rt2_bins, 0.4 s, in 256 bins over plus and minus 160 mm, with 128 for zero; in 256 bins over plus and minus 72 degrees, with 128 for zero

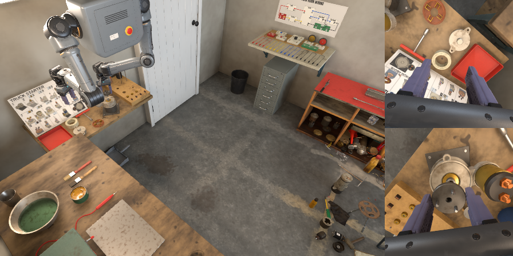R 269 -6 175, 0 0 -100, 56 83 1, 55. L 249 266 277, 1 0 -100, -45 89 0, 60. Base. Camera -1149 679 1266, 45 -54 -72, -76 -65 1

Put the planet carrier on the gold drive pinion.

0 126 133 121 128 127 127 132 128 128 128 128 128 128 93 128 128 128
